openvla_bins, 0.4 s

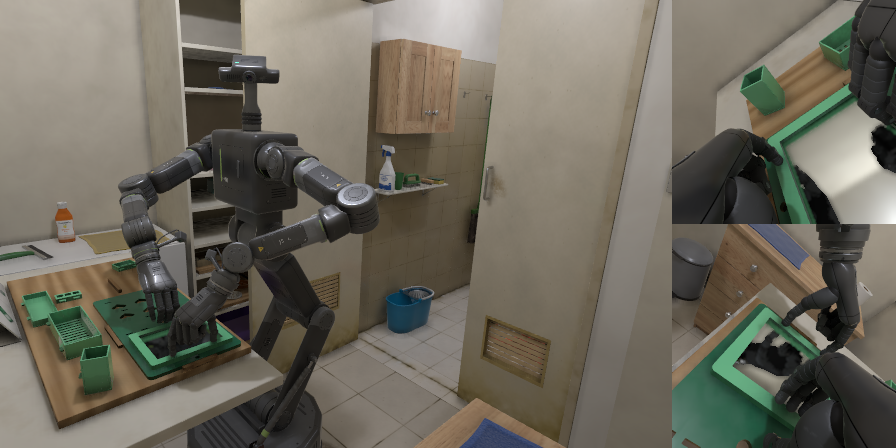R -431 228 1085, -2 97 25, 68 20 -70, 30, tips 15 24 124, 21 70 125, 3 69 125, -12 69 121, -28 71 109. L -325 273 969, -8 95 31, 74 -15 65, 54, tips 15 1 124, 15 -94 125, 6 -44 74, -10 -40 66, -21 -39 60. Base. Camera 1426, 3 -97 -26

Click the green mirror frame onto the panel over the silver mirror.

128 131 130 128 129 128 82 128 128 128 128 128 128 128 128 128 128 128 128 128 128 128 128 128 128 128 128 128 145 128 128 128 128 128 128 128 128 128 128 128 128 128 128 128 128 128 128
